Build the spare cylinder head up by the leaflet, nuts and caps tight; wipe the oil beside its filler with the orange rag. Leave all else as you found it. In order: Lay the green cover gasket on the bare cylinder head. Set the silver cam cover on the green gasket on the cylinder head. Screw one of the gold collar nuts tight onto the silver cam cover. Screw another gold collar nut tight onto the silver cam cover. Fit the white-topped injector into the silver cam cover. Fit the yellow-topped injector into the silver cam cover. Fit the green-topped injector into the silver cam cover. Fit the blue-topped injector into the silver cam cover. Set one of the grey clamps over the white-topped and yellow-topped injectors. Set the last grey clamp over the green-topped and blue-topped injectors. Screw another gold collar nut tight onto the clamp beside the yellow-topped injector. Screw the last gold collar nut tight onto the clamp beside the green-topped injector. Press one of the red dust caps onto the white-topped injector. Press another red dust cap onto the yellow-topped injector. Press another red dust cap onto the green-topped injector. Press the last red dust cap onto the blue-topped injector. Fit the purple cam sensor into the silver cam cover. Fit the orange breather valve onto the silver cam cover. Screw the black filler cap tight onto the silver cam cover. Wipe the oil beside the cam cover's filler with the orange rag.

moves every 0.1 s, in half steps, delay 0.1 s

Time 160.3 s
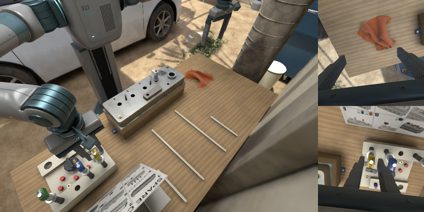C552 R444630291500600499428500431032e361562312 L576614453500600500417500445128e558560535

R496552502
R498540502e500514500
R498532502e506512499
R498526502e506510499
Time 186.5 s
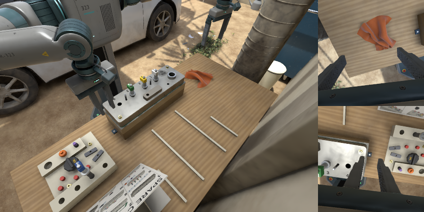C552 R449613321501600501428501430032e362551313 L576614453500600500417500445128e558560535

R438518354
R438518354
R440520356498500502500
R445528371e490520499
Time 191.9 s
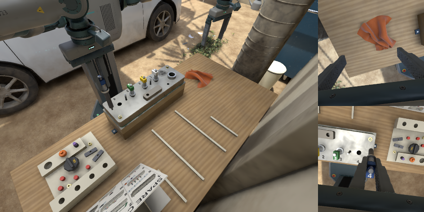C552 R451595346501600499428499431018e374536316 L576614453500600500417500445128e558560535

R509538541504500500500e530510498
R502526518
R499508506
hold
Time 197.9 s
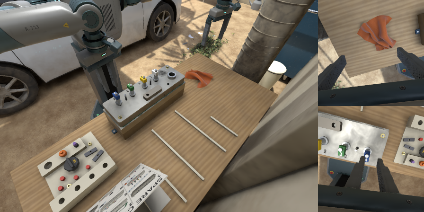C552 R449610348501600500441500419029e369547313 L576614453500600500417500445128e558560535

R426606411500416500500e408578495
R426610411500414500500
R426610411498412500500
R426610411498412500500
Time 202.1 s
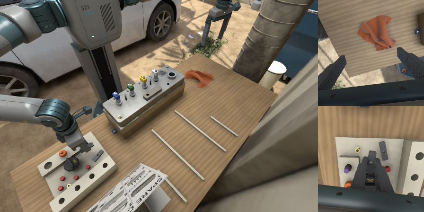C552 R420656309500600500560500420017e336571317 L576614453500600500417500445128e558560535

R500376502e496456502
R500376502e498454502
R500378502e504458500
R505382509500502500500e506458499 Le500506496
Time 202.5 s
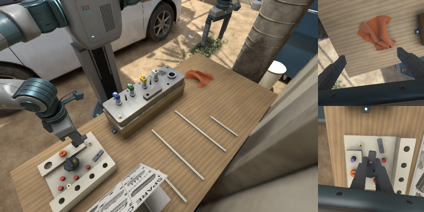C552 R420636309500600500560500420017e335564317 L576614453500600500417500445128e558560535

R525400531500508500500
R550420558500514500500
R578442590500522500500
R596458610500526502500e610464475
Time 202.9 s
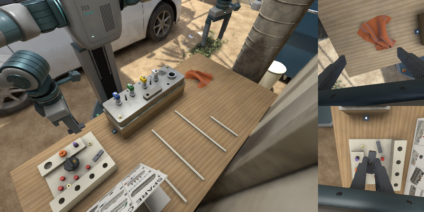C552 R426621317500600499555499416017e341558316 L576614453500600500417500445128e558560535

R607466621500530500500e627458479
R610470626502530500500e641456484
R610470628502530498500
R610470628502530498500
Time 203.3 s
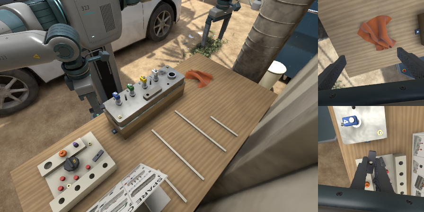C552 R444616337500600500540500408017e363551313 L576614453500600500417500445128e558560535

R610472628500530500500
R610472628500532500500e663456521
R610472628500532500500e660454531
R610470628500532498500e660454545
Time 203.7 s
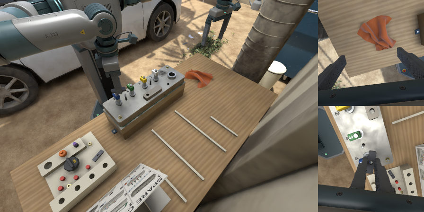C552 R462612357499600499524500403017e389544316 L576614453500600500417500445128e558560535

R608470627500530498500e655462552
R608472625500530498500e650464562
R601482616500530498500e639472567
R590498605500528498500e621482564
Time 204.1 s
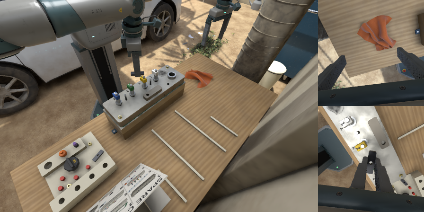C552 R480608378499600499506499400017e414537326 L576614453500600500417500445128e558560535

R564532574e589508545
R535562544502510498500e556532521
R512560518
hold
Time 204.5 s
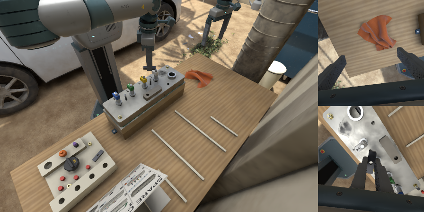C552 R489615388499600500498500400017e426539331 L576614453500600500417500445128e558560535

hold
hold
hold
hold
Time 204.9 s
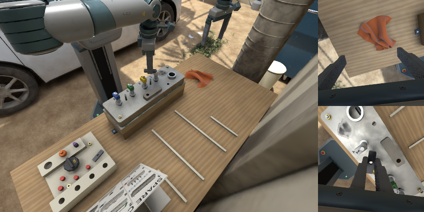C552 R489617388500600500498500400017e426540331 L576614453500600500417500445128e558560535

hold
hold
R494498497
hold
hold
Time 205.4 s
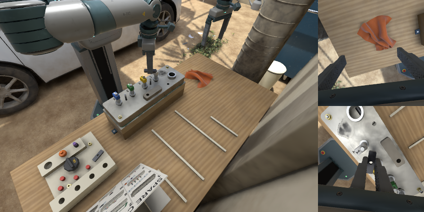C552 R489617388500600500498500400017e426540331 L576614453500600500417500445128e558560535

hold
hold
R496512500
R498526500498500498500
R498536500
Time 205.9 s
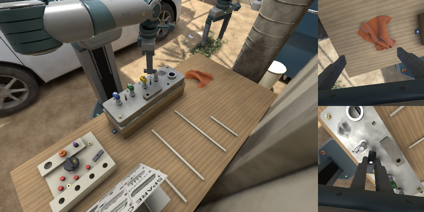C552 R489618388500600500498500400017e426541331 L576614453500600500417500445128e558560535

R498538498
R496536500
R496534500
R496530500
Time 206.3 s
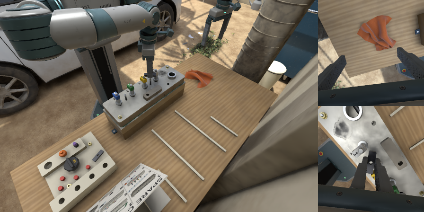C552 R489624387500600499498499400017e427545330 L576614453500600500417500445128e558560535

R498522500
R498518500
R498516500
hold
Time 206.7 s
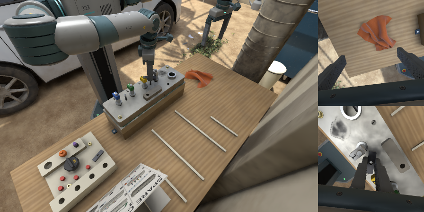C552 R489628387501600500498500400017e427547330 L576614453500600500417500445128e558560535

R496506500
hold
hold
hold
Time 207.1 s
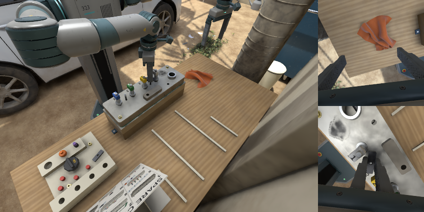C552 R489630387501600500498500400017e427548330 L576614453500600500417500445128e558560535

R498500500500478500500
R498502502500456500500
R498504502500438500500e502512498
R498506502500432500500
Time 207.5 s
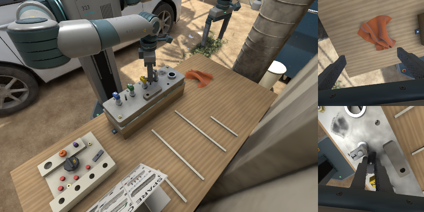C552 R489630387500600500516500401017e428549330 L576614453500600500417500445128e558560535

R496506500500430500500
R496506500500432500500
R496506500500432500500
R496506500500436500500
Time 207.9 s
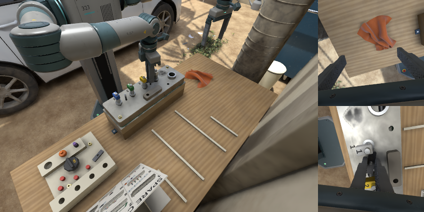C552 R489631387500600500553500415017e428552329 L576614453500600500417500445128e558560535

R498508502500452500500e504510500
R498510502e506506503
hold
R498504500
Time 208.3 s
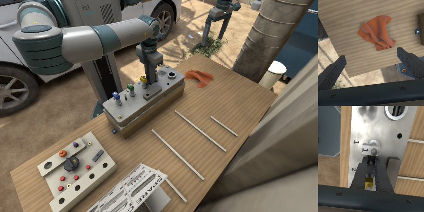C552 R489633388500600500569500428017e428553329 L576614453500600500417500445128e558560535

hold
R496502500500500500500
hold
hold
R498498500
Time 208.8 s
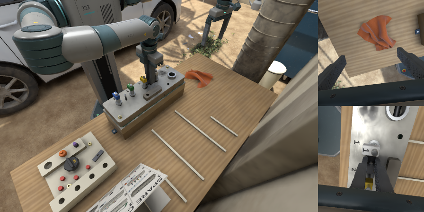C552 R489633388500600500570500428017e428553329 L576614453500600500417500445128e558560535

hold
hold
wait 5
R496498500500500500511
hold
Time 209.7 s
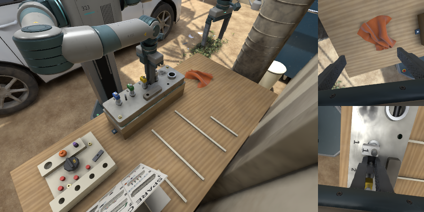C552 R489633387500600500569500428023e428553329 L576614453500600500417500445128e558560535

hold
hold
R498492502
R498468500
R498438500
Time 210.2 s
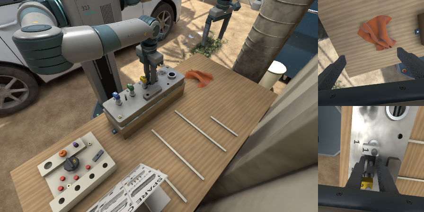C552 R489632388500600500569500428028e428552329 L576614453500600500417500445128e558560535

R498414500
R494404499
R493398495
R484404484500498500500e470446499
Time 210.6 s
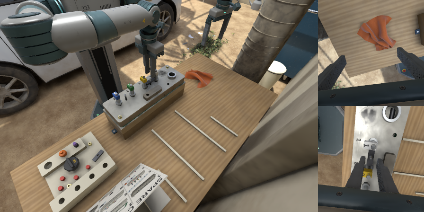C552 R488617387500600500569500428028e426544330 L576614453500600500417500445128e558560535

R461430453500496500500e442462479
R437462420500492500500
R414492389500490500500
R404508374500488500500
